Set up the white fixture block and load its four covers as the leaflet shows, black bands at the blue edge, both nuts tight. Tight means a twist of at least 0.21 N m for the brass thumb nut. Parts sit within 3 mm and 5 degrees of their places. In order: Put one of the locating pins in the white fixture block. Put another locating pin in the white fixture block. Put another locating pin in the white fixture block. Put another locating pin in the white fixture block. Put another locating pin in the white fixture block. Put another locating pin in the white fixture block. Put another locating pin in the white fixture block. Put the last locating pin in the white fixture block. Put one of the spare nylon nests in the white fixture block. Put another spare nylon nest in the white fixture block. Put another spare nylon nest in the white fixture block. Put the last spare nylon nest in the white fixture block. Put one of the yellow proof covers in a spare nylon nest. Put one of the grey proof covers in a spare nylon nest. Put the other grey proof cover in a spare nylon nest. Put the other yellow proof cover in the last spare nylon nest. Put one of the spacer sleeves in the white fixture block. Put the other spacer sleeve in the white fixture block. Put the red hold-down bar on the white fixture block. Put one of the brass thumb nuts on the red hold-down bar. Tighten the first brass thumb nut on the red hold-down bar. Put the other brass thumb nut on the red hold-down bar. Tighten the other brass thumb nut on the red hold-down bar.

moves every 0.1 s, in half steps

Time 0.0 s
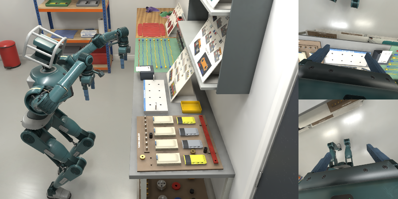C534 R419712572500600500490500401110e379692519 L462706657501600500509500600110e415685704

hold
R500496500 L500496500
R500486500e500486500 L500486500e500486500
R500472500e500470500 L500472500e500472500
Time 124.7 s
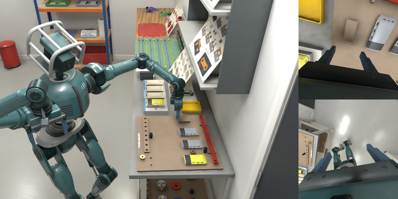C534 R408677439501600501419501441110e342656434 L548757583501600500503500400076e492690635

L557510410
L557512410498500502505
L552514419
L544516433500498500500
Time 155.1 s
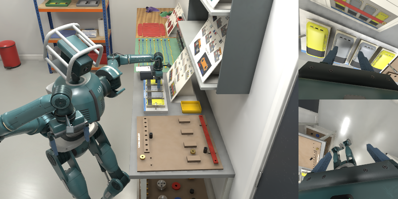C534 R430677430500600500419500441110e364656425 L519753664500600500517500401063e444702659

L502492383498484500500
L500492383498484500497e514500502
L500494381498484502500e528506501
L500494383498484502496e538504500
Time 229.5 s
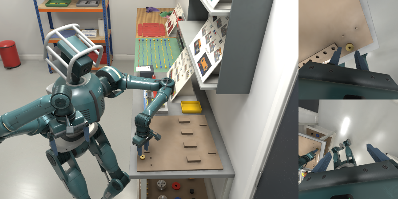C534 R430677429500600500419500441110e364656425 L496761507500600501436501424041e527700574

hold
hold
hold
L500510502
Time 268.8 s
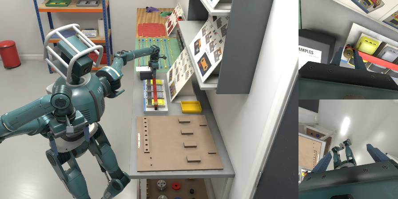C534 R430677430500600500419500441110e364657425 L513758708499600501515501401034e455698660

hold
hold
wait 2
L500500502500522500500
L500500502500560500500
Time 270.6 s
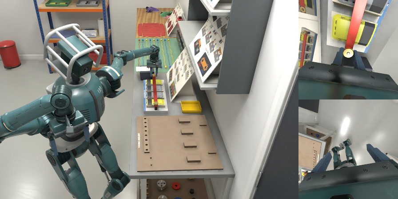C534 R430677430500600500419500441110e364656425 L512758708500600501400500498029e455698660

hold
L502500500
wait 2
L502500500500502500514
L502500498500502500511
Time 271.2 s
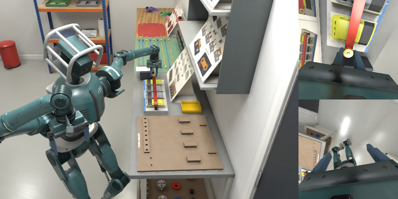C534 R430677430500600500419500441110e364656425 L513758708500600501400500501032e455698660

hold
hold
L498492502
L500480502
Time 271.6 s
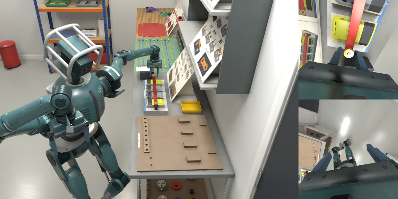C534 R430677430500600500419500441110e364656425 L513758708500600501400500502040e455698660

L496460500500500500506
L490440499
L482430500500500500516
L476434499
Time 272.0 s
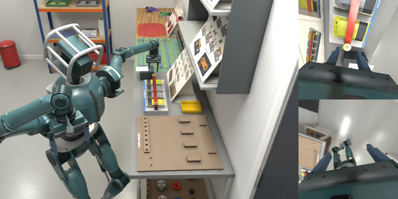C534 R430677430500600500419500441110e364656425 L511746708500600502400500502054e453693660

L470444498500500500518e474484501
L466448500e474484501
L468450498498500500517
L470450498
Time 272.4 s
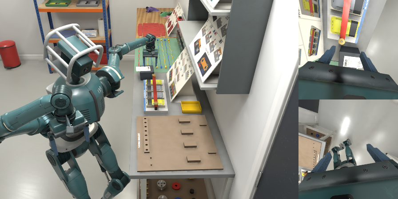C534 R430677430500600500419500441110e364656425 L504735708500600501400500502081e447688659

L474456499500500500509
L482470500
L490484501
L496494500
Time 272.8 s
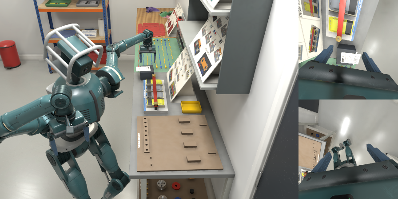C534 R430677430500600500419500441110e364656425 L500728708500600502400500502090e444685659

hold
hold
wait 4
L500502500
hold
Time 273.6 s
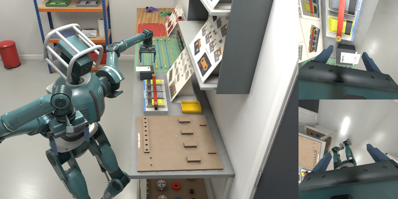C534 R430677430500600500419500441110e364656425 L500728707500600501400500502090e444685659

hold
hold
hold
hold
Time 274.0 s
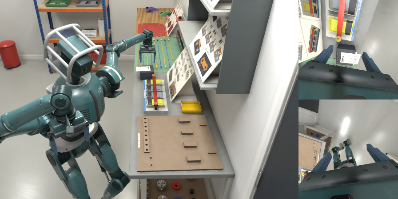C534 R430677430500600500419500441110e364656425 L500728707500600501400500502090e444685659

hold
hold
hold
hold
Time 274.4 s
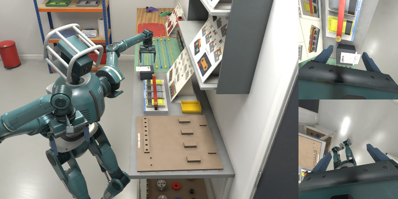C534 R430677430500600500419500441110e364656425 L500728707500600501400500502090e444685659

done
